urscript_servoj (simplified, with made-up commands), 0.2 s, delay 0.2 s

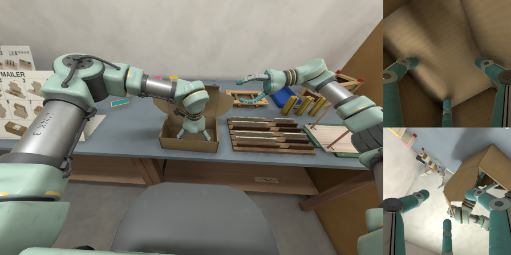R joints 82 45 -67 66 -61 88 -10, 598 -174 210, 5 95 -29, -100 3 -6, 74, tips 0 -45 147, 39 22 146, -39 23 147. L joints 104 14 -108 102 -112 86 58, 485 11 22, 13 -1 -99, 99 -5 13, 112, tips 0 64 146, 56 -33 146, -55 -31 147. Torso joints 206. Base. Head 3 45. Camera 104 3 465, 71 4 -71, 5 -100 0
right: servoj([1.4296, 0.7887, -1.1705, 1.1549, -1.0598, 1.5388, -0.1769])
right: rq_move(123)
right: set_thumb([0.000, -0.045, 0.147])
right: set_index([0.039, 0.022, 0.146])
right: set_middle([-0.039, 0.023, 0.147])
left: servoj([1.8143, 0.2457, -1.8800, 1.7727, -1.9583, 1.4992, 1.0199])
left: rq_move(55)
left: set_thumb([0.000, 0.064, 0.146])
left: set_index([0.056, -0.033, 0.146])
left: set_middle([-0.055, -0.031, 0.147])
set_torso([0.206])
set_base([0.000, 0.000, 0.0000])
set_head([0.0513, 0.7808])

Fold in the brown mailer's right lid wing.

right: servoj([1.3511, 0.7788, -1.1704, 1.2832, -0.9842, 1.3484, -0.0443])
right: set_middle([-0.038, 0.022, 0.147])
left: servoj([1.8009, 0.2458, -1.8934, 1.7920, -1.9972, 1.4772, 1.0519])
left: rq_move(56)
left: set_index([0.050, -0.024, 0.148])
left: set_middle([-0.062, -0.038, 0.146])
set_torso([0.205])
set_base([0.000, 0.000, -0.0004])
set_head([0.0488, 0.7811])
